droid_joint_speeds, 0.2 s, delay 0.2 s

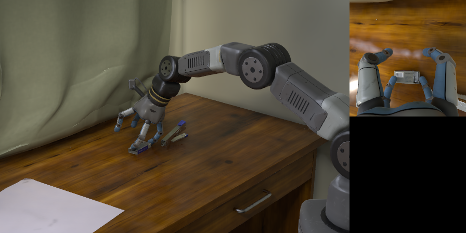R joints 46 57 53 18 42 118, 486 -421 36, 49 -22 -85, -87 -14 -47, 84, tips 0 -48 124, 48 0 124, 0 49 123, -45 0 123. Torso joints 47. Camera 437 1030 631, -4 -94 -35, -100 4 -1

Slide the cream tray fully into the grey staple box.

[0.00, -0.03, 0.08, 0.07, -0.04, -0.05, 0.45, 0.000, 0.023, -0.005, -0.016, 0.000, -0.003, 0.000, -0.016, -0.003, 0.017, 0.000, -0.002, 0.000]
